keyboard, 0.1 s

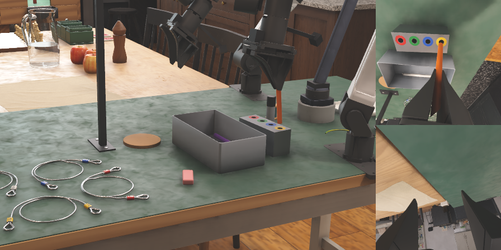R -24 397 1819, -58 78 -25, 32 -6 -95, 75. L 209 344 1361, -17 98 -12, 41 -5 -91, 10. Camera 505, 1 31 95, 100 -2 0

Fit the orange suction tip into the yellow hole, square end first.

L> f2 x10
